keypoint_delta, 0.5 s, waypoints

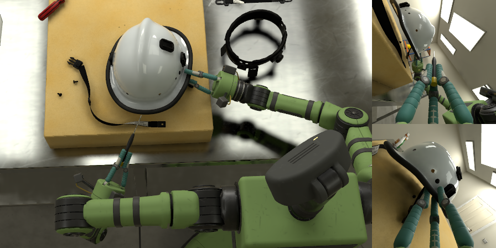R 68 1506 774, -95 -21 22, 21 -98 -2, 18. L -103 1511 524, 38 -40 84, -47 -86 -20, 10. Camera 2586, 4 92 38, 100 -4 0

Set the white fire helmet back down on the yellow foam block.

R487490512503598492483524499 L500499499505509503497493499
